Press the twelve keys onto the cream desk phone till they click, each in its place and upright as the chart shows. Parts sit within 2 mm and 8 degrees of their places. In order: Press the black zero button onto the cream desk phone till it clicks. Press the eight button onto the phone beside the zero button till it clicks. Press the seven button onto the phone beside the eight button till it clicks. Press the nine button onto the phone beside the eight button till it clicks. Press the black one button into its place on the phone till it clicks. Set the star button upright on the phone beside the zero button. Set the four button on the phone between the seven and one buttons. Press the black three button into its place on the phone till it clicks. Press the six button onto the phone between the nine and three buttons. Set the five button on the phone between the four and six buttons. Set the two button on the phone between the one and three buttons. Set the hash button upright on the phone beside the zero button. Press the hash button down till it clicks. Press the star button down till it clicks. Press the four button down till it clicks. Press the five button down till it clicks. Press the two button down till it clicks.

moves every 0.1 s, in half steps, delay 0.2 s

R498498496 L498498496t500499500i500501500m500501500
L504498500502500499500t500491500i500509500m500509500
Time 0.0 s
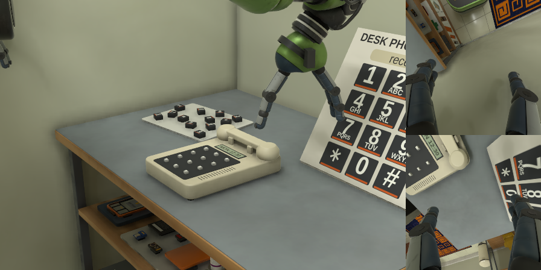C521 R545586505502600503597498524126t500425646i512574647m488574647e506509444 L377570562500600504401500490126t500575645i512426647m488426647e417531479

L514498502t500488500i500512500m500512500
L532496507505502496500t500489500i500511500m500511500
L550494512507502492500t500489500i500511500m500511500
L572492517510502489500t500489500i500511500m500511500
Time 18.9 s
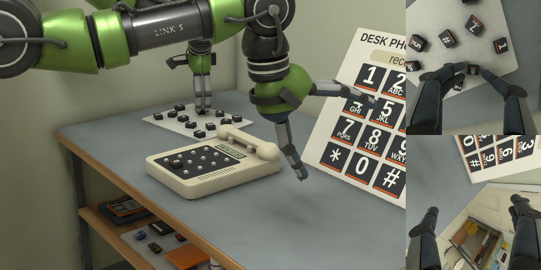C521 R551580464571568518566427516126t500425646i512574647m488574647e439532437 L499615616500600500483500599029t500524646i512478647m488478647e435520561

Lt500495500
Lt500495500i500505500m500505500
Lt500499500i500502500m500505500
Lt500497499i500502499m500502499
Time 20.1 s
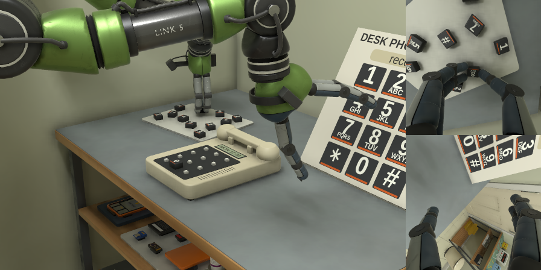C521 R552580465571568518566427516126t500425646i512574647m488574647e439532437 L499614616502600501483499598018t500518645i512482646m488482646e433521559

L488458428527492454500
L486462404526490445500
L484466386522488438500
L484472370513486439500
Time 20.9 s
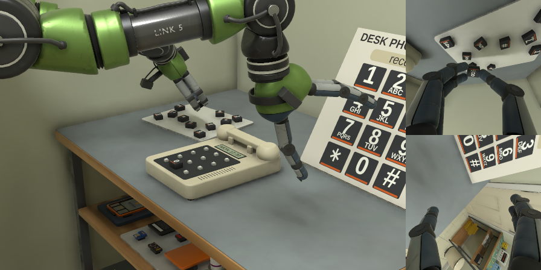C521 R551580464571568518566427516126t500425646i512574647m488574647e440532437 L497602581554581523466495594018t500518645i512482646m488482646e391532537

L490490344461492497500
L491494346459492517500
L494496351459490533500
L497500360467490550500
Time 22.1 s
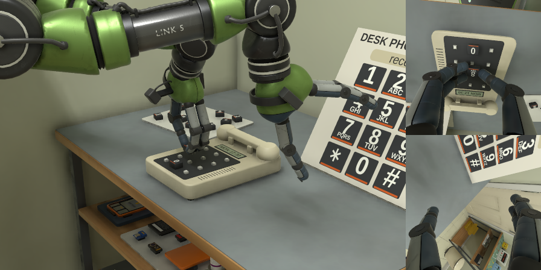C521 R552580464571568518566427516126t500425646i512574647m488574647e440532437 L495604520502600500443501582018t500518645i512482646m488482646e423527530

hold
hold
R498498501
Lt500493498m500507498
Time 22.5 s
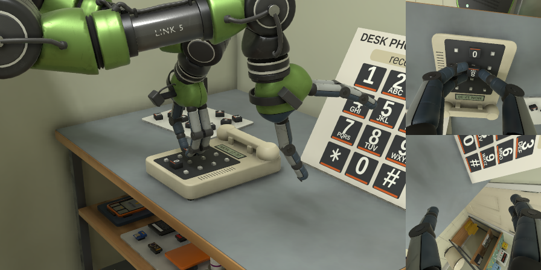C521 R552580464571568518566427516126t500425646i512574647m488574647e439532437 L494605520500600500443500582018t500518645i512482646m488483646e425527529

L498500501
L498508501
L497516502500498500500
L497518502500496500500
L498516501
L499514498
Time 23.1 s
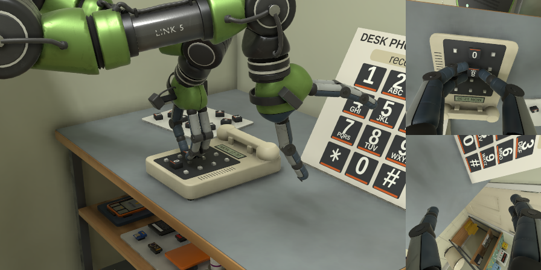C521 R552580464571568518566427516126t500425646i512574647m488574647e440532437 L494607520499600500442500582018t500518645i512483646m488483646e425527529

L499514498
L497514499
L497514502
hold
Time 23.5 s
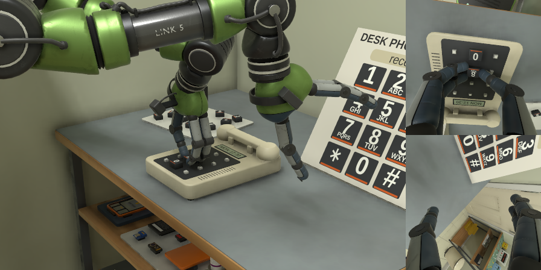C521 R552580464571568518566427516126t500425646i512574647m488574647e440532437 L495609519500600500441500581018t500518645i512483646m488483646e427526528

hold
hold
L497504502t500494499i500505499m500504499
L497500502t500498500i500502500m500502500
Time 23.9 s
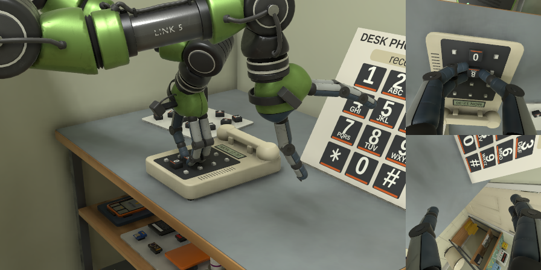C521 R551580464571568518566427516126t500425646i512574647m488574647e440532437 L495610520500600500441500581018t500518645i512483646m488483646e427526528

L497496502t500501500i500499500m500499500
L497492502t500502500i500498500m500498500
L497484502t500503500i500497500m500497500
L497476502501500497500t500499500i500501500m500501500
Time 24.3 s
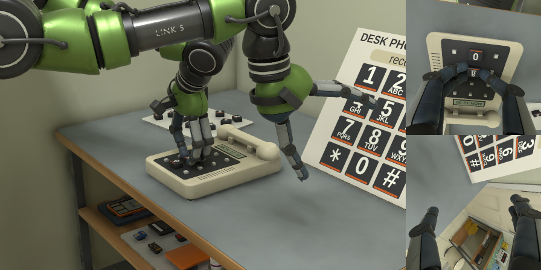C521 R552580464571568518566427516126t500425646i512574647m488574647e440532437 L495609520499600500441500581021t500520645i512481646m488482646e426526529

L494468510497500488500t500500499i500500499m500499500
L492464521495498475500t500500499i500499500
L487468545493494460500t500501500i500499500
L483472566495488447500
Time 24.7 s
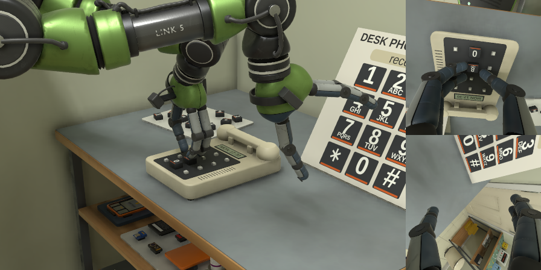C521 R552580464571568518566427516126t500425646i512574647m488574647e440532437 L494604521506600499441504581022t500520645i512481646m488481646e420528531

L478478589498484441500t500501501
L476480605500480437500
L475486619505476441500
L476492630509472448500i500499500
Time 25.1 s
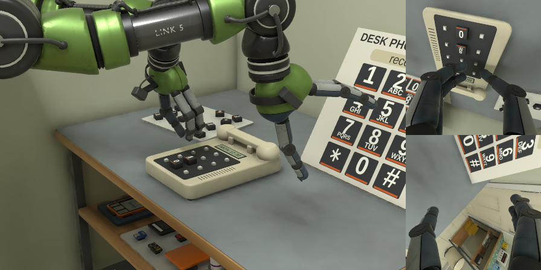C521 R551580464571568518566427516126t500425646i512574647m488574647e440532437 L492600535539592499440526575024t500521645i512480646m488480646e397532538

L477496639513470462500
L477502643514470476500
L479506647512470493500
L480510648509470507500
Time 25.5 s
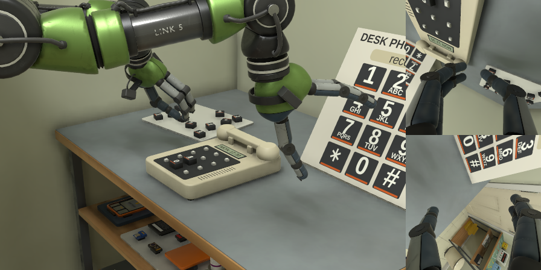C521 R551580464571568518566427516126t500425646i512574647m488574647e440532437 L488599560560579513436538567025t500522646i512479646m488480646e382531537

L482512647500470523500
L482516643491472536500
L486520634482474545500
L487524624475476552500
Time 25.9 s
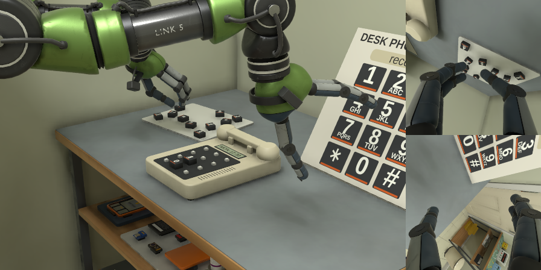C521 R552580464571568518566427516126t500425646i512574647m488574647e440532437 L484601586549584523422530554025t500522646i512479646m488480646e391532536

L491526607469480553500
L494528592467484550500
L496530568470488543500
L494530545475492533500
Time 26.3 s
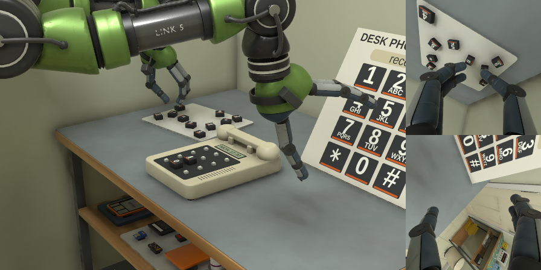C521 R552580465571568518566427516126t500425646i512574647m488574647e440532437 L482606606519598510409513540025t500521646i512479646m488480646e415529550

L494522522484496521500
L496512509
hold
L499500498
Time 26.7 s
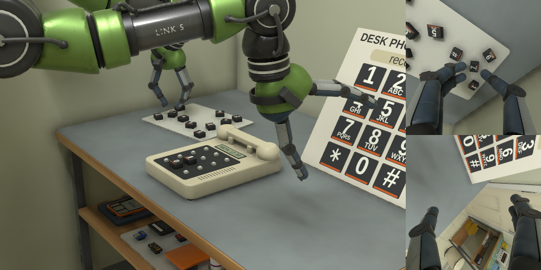C521 R552580465571568518566427516126t500425646i512574647m488574647e439532437 L481611612503600499407504536025t500521646i512479646m488480646e428523560

hold
hold
hold
L499508498500502500500
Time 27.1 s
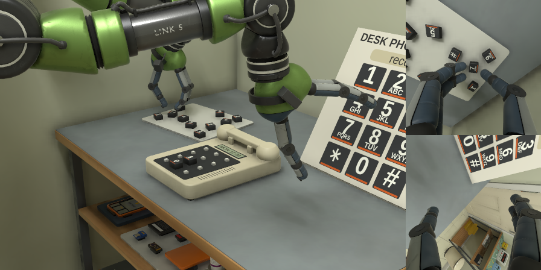C521 R551580464571568518566427516126t500425646i512574647m488574647e439532437 L481611612503600499407503536025t500521646i512479646m488480646e429523561

L497516499
L497522499500502500500
L497520499
L499516498
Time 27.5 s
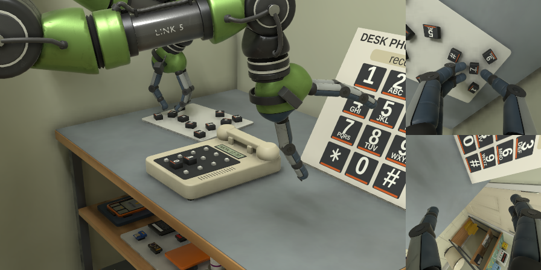C521 R552580465571568518566427516126t500425646i512574647m488574647e440532437 L481614612503600499407503537025t500521646i512479646m488480646e430522561

L499510498t500496500i500503500m500504500
Lt500495500i500504500
Lt500495500m500504500
L497500499t500495500i500504500m500505500
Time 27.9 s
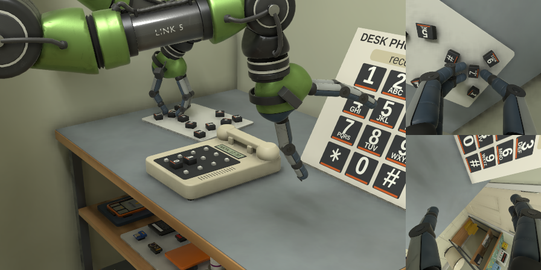C521 R552580465571568518566427516126t500425646i512574647m488574647e440532437 L481616612503600499407503537020t500519646i512481646m488482646e431521562

Lt500499500i500504500
Lt500498499i500501500m500501500
Lt500495498i500502499m500503499
Lt500492497i500504498m500505498
L497498499t500491497i500506498m500506498
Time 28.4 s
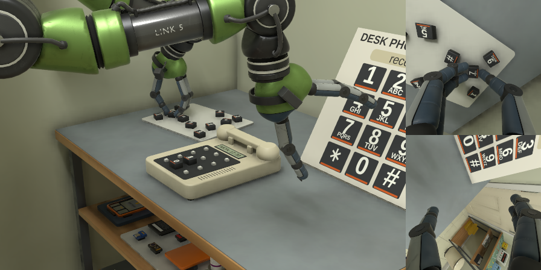C521 R551580464571568518566427516126t500425646i512574647m488574647e439532437 L481617612503600499407503537017t500517646i512483647m488484647e431521562

L499490498m500506497
L498482497502500499500i500506498m500507497
L499468487508498490500t500492497
L500458472514492480500
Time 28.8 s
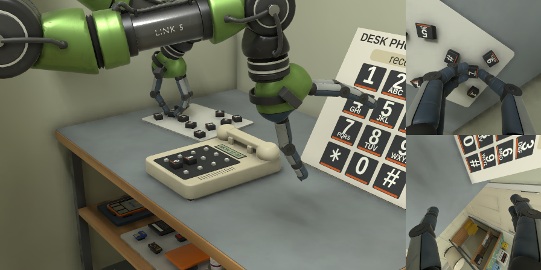C521 R552580465571568518566427516126t500425646i512574647m488574647e440532437 L481615612503600499407503537015t500515645i512483646m488484646e430522562

L499454447522484466500
L499456424525478455500
L499460399520470447500
L502464381512464442500
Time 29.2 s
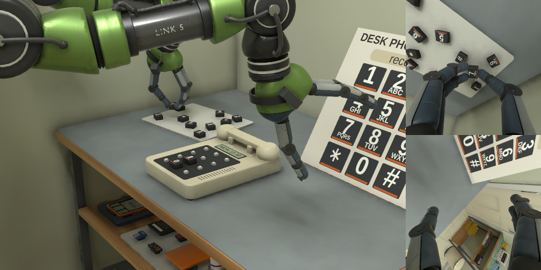C521 R551580465571568518566427516126t500425646i512574647m488574647e439532437 L482608604520597512406515530015t500515645i512483646m488484646e415529549

L505470367498460441500
L507476357484460445500
L508480352469462458500
L510484348458464471500
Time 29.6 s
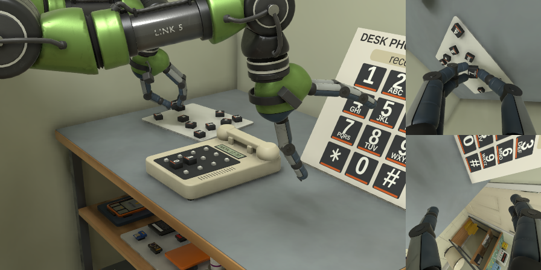C521 R551580464571568518566427516126t500425646i512574647m488574647e440532437 L483602582547585523412546509015t500515645i512483646m488484646e393532537

L513488349451464492500
L514492350448462510500
L514496357452462528500
L514502366459462540500
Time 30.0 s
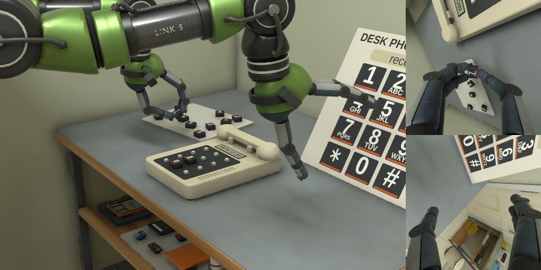C521 R551580464571568518566427516126t500425646i512574647m488574647e440532437 L486600555551585513418553476015t500515645i512483646m488484646e388532536

L516506384471464549500
L514512401482470552500
L510516427492478549500
L505520449496486541500
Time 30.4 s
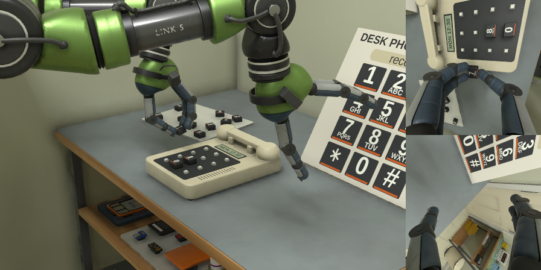C521 R552580465571568518566427516126t500425646i512574647m488574647e440532437 L489601534525597504417523449015t500515645i512483646m488484646e404531538

L502518471499492526500
L498512489
hold
hold
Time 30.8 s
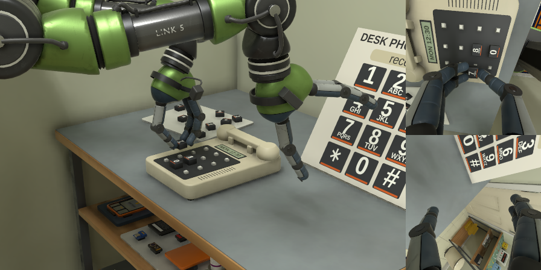C521 R552580464571568518566427516126t500425646i512574647m488574647e440532437 L489605527506600504418507443015t500515645i512483646m488484646e416530537

hold
hold
hold
L499508498495506503500
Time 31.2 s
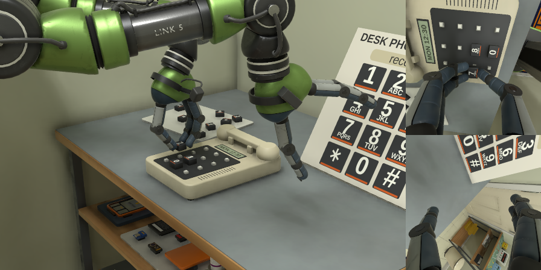C521 R551580464571568518566427516126t500425646i512574647m488574647e440532437 L489605527506600503418507443015t500515645i512483646m488484646e416530537

L499514498491510505500
L497518499493510504500
L498516501
L498516501
L498514501
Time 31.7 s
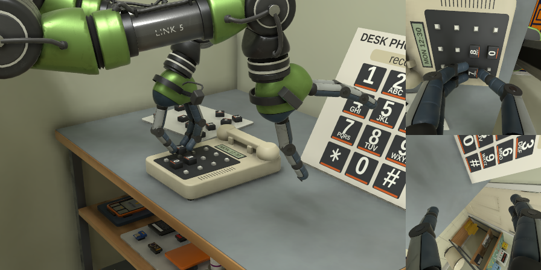C521 R552580464571568518566427516126t500425646i512574647m488574647e440532437 L489608527504600499415503447015t500515645i512483646m488484646e419529538

L497514499
L498514501
hold
hold
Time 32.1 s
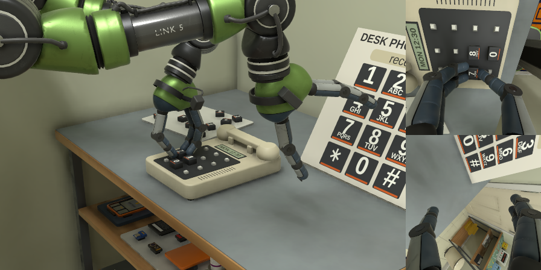C521 R551580464571568518566427516126t500425646i512574647m488574647e440532437 L489610527504600499415503448014t500515645i512484646m488485646e420529538

hold
L498506501t500496499i500503499m500503499
L498500501t500499500i500500501m500500501
L498496501t500501500i500498500m500498500
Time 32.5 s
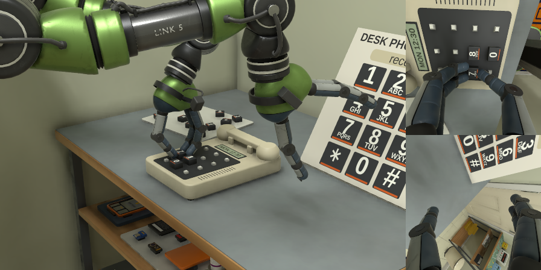C521 R551580464571568518566427516126t500425646i512574647m488574647e440532437 L489610527503600499415503448014t500515645i512484646m488485646e420529538

L497490502t500502500i500497500m500497500
L497482502t500502500
L497474502498500497500i500499500
L494468510497500488500
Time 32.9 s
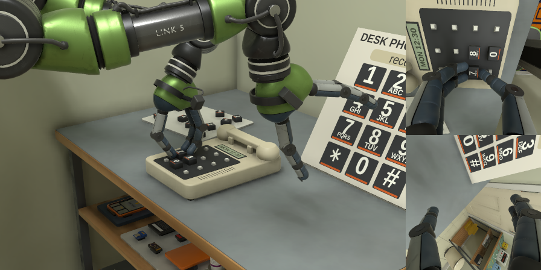C521 R552580464571568518566427516126t500425646i512574647m488574647e440532437 L489608527504600499415503447020t500518645i512481646m488482646e419529538

L491464524497502476500t500502500i500499500m500499500
L483466547500502461500m500498500
L478470569502504448500t500502500
L472476591508504442500
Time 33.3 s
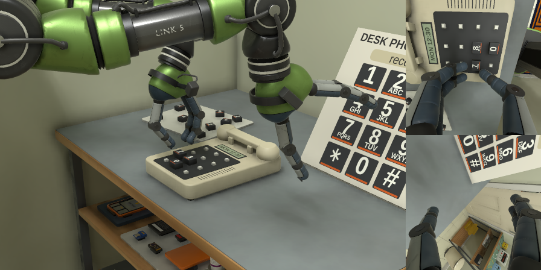C521 R552580464571568518566427516126t500425646i512574647m488574647e440532437 L489603531516599498416513448022t500520645i512480646m488481646e409531538

L469482606516504444500
L469488620526504453500
L469496632533504465500t500501500
L469500641536502481500m500500501
